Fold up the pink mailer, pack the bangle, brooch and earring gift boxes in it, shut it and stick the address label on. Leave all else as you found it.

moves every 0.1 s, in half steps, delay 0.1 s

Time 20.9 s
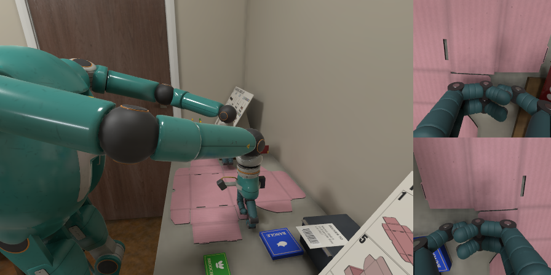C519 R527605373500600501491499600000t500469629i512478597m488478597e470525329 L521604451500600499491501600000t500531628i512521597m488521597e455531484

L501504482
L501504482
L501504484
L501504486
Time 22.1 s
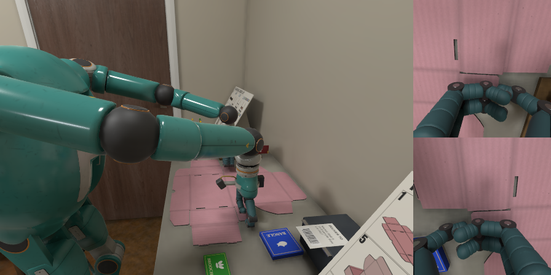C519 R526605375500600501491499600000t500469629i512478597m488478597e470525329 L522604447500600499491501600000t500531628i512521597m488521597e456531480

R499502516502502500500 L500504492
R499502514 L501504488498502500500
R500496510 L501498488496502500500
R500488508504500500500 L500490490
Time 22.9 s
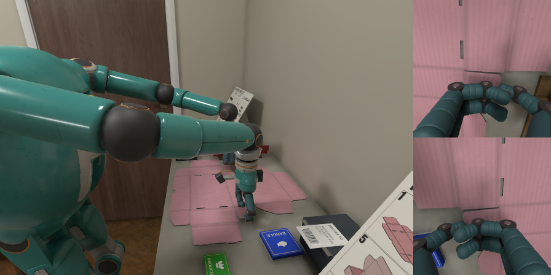C519 R526602378500600507492493599000t500466630i512478597m488478597e471524328 L522601445501600494492506599000t500534630i512521597m488521597e456530482

R498478510514498501500 L498478490484500499500
R499474512514500501500 L501474488486502499500
R497472518516500503500 L501472482486500499500e497488512
R497474522516500503500 L501472478484500499500
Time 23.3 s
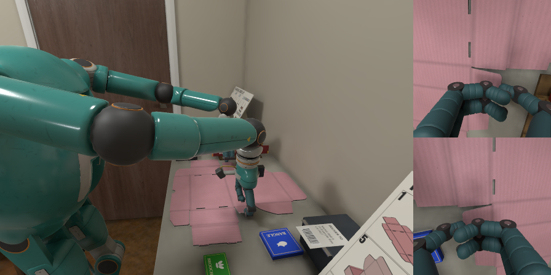C519 R526597379499599517492483598000t500465630i512478597m488478597e470523324 L522596444501599483492517598000t500535631i512521597m488521597e455529486

R497478528514500501500 L501476472486502499500
R496482532512498501500 L502482468486500499500
R496486538514498503500 L502484460486500499500
R496490542516500503500e504500508 L502490456484502499500
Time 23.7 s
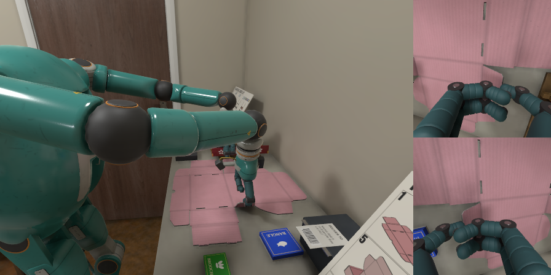C519 R526590384499597525492475596000t500465629i512478597m488478597e470522322 L522589440503597475491525596000t500536629i512521597m488521597e454527488

R496500544516500503500 L502500452484502499500
R496506542514500503500 L504508454484500499500
R496512540514500503500 L504514458484500499500
R496516538516500501500 L504518464486500499500
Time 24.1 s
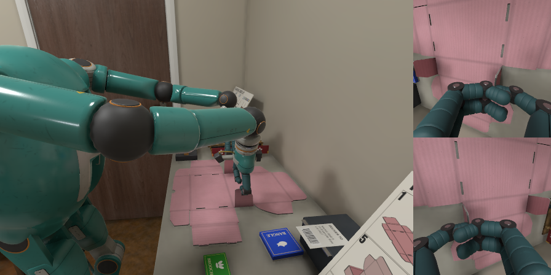C519 R525588392498594535493465593000t500473626i512478597m488478597e470522325 L523587430504594465492535593000t500526625i512521597m488521597e455528486

R496522534514500501500 L502522468486500499500
R499520530514500501500 L504514466486500499500
R499518528510500500500 L501518472490500500500
R495528524506500500500 L499528476494500500500
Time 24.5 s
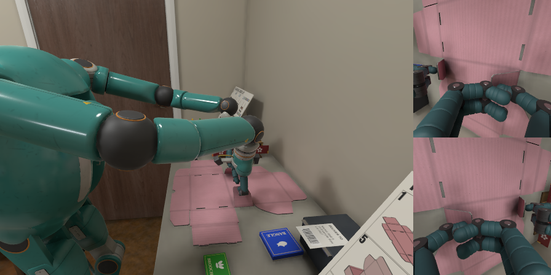C519 R525592400497590544493456590000t500469629i512478597m488478597e470527327 L524591423504590457492544590000t500531629i512521597m488521597e455533483

R497532516 L501532484496500500500
R500532508502500500500 L500532490
R500526504502500500500 L500526496498500500500
R498518504 L500518498
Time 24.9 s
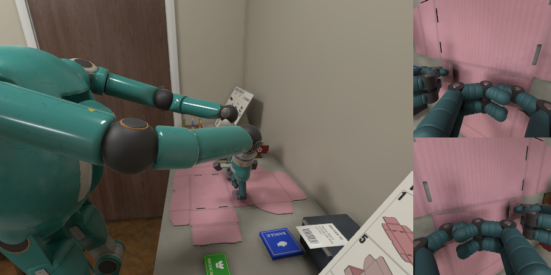C519 R524598403497589546493454589000t500469629i512478597m488478597e469531330 L524597420504589454493546589000t500531629i512521597m488521597e455536479

R500492500 L500492500
R500468494498500500500 L500468504502500500500
R503452478494500500500 L499452520506500500500
R502452466490500500500e507460474 L496452536510500500500e503464530
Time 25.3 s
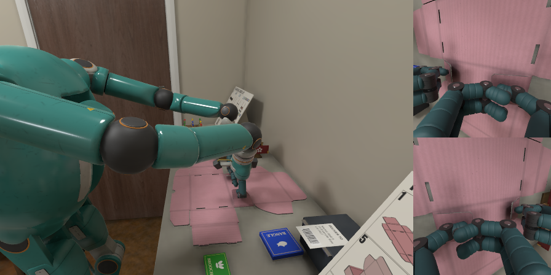C519 R524595402497589545492455589000t500469629i512478597m488478597e469530330 L524593420504589455493545589000t500531629i512521597m488521597e455535480

R502454462488500499500 L498454540512500501500
R498456462484500499500 L494456540516500503500
R478466451478500499500 L470466545522500503500
R459476438474500499500 L447476554526500501500
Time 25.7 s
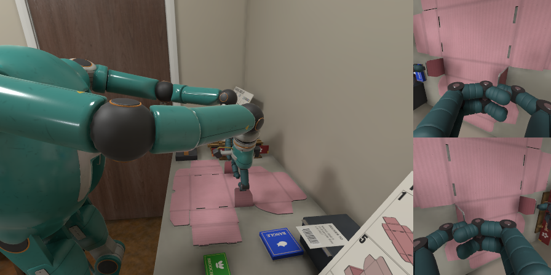C519 R524585393498594535492465593000t500469629i512478597m488478597e470522324 L522584429503594465492535593000t500531629i512521597m488521597e455528486

R451486430474500499500 L439486563526500503500
R456494426474500499500 L441492567526500503500
R466504422478500501500e484476451 L447504572522500503500
R474514419482500501500e482482453 L452514574518500503500
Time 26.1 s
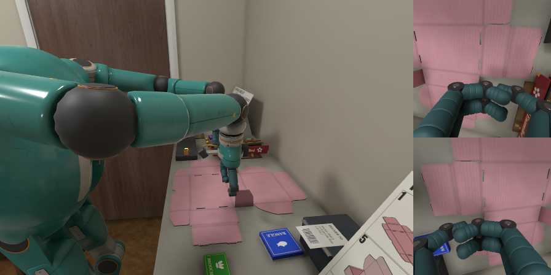C519 R514582377500599517492483598000t500469629i512478597m488478597e468515312 L509581444503599484492516598000t500531629i512521597m488521597e451523498

R478520417484500499500 L458520576516502503500
R482520419484500499500 L460520574514502503500e468490545
R487518437488500501500 L469518559512500503500
R492514456492500502500 L480512541508500502500
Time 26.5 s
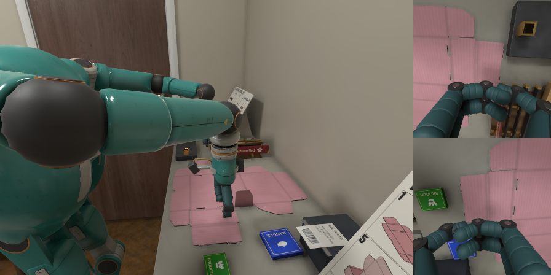C519 R510586360500600505492495600000t500469629i512478597m488478597e463512302 L500585460501600495492505600000t500531629i512521597m488521597e443521510

R495508478 L489508521504500502500
R498502494498500500500
hold
hold
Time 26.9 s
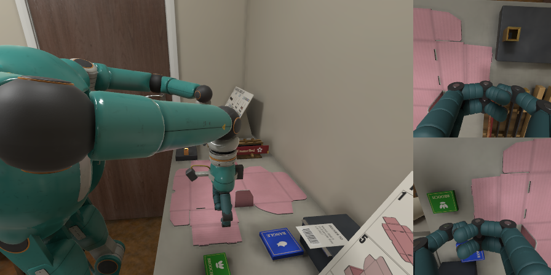C519 R509587355500600502492498600000t500469629i512478597m488478597e461512299 L498586464500600498492502600000t500531629i512521597m488521597e440521513

hold
hold
R502520498 L502520500
R502542496 L502544502
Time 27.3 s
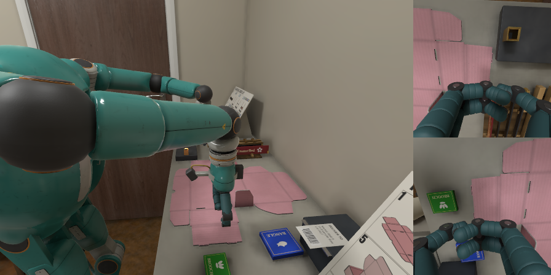C519 R509587355500600502492498600000t500469629i512478597m488478597e461512299 L498586464500600498492502600000t500531629i512521597m488521597e441521513

R502564496 L500566504
R504572498 L502574504
R500566500 L500564502
R500544500 L500544500
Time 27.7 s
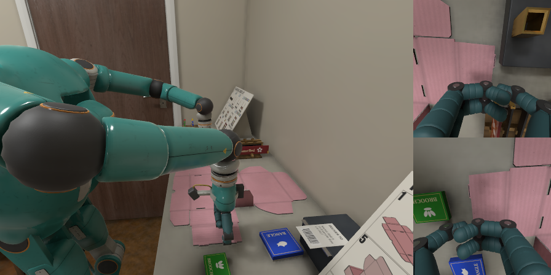C519 R509602355500600502492498600000t500469629i512478597m488478597e462519301 L498601465500600498492502600000t500531629i512521597m488521597e440527511

R502520500 L500522498
R500506502 L498508498
R500504506 L498506494
R500502510 L499506488
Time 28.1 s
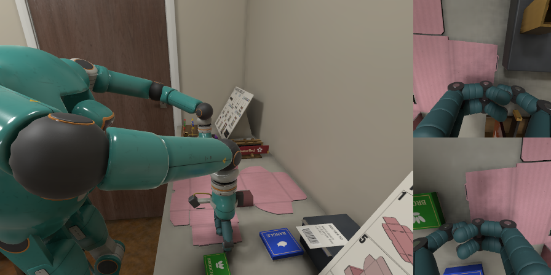C519 R510605355500600502492498600000t500469629i512478597m488478597e462522302 L499604465501600498492502600000t500531628i512521597m488521597e440530510

R497502512 L499506486
R497502514e506496508 L501506486
R499502512 L501504486
R500502510 L501504488
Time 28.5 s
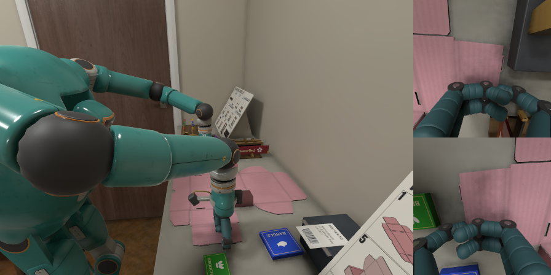C519 R509605357500600502492498600000t500468629i512478597m488478597e462522303 L499604462501600499492501600000t500532628i512521597m488521597e441530509

R500502510 L498506490
hold
hold
hold
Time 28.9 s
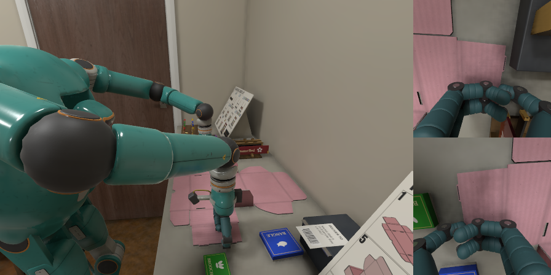C519 R509605358500600501492499600000t500466629i512478597m488478597e463522304 L499604462501600499492501600000t500534629i512521597m488521597e442530508

R500496504 L498498494496500500500
R500488502506498500500 L498492496494500500500
R500482502510500500500 L500486496490500500500
R500480502514500501500 L500482496486500499500
